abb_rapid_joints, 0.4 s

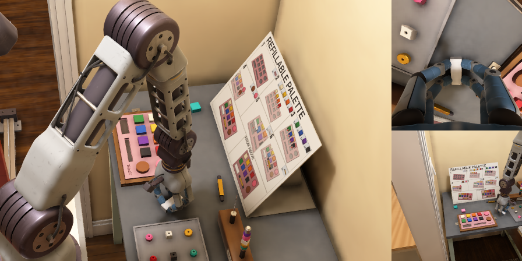R joints -31 36 134 0 9 -89, 611 202 18, 1 0 -100, -52 86 0, 16, tips 19 -17 146, 18 15 146, -18 15 145, -18 -17 146. Torso joints 416. Base. Camera 373 -773 1401, 19 65 -74, 98 -21 6
MoveAbsJ [-31.4,36.4,133.9,-0.4,9.4,-89.2], vmax, fine, tool0;
g_MoveTo 15.6;
Set_thumb [18.9,-16.8,145.7];
Set_index [18.4,14.8,145.8];
Set_middle [-18.4,14.9,145.3];
Set_ring [-18.4,-16.8,145.6];
Set_torso [415.8];
Set_base [0.0,0.0,0.0];

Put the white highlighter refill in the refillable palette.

MoveAbsJ [-36.3,31.4,132.7,-2.1,15.5,-87.2], vmax, fine, tool0;
g_MoveTo 0.6;
Set_thumb [17.9,6.6,134.5];
Set_index [18.4,-18.1,126.7];
Set_middle [-18.4,-16.9,128.3];
Set_ring [-18.4,16.5,127.5];
